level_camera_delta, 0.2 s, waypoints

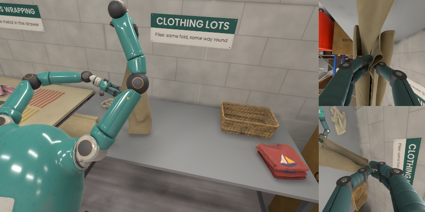R -121 210 1004, 18 62 76, 17 -78 60, 0, tips 0 -7 146, 12 2 147, -12 5 147. L -207 545 1029, 92 38 -12, 13 0 99, 0, tips 0 7 147, 12 -7 148, -12 -5 148. Base. Camera 828, 2 52 85, 100 -4 0

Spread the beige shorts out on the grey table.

R501503502500499500500t500527483i500478487m500480489 L489499506503499503500t500470481i500524487m500524487
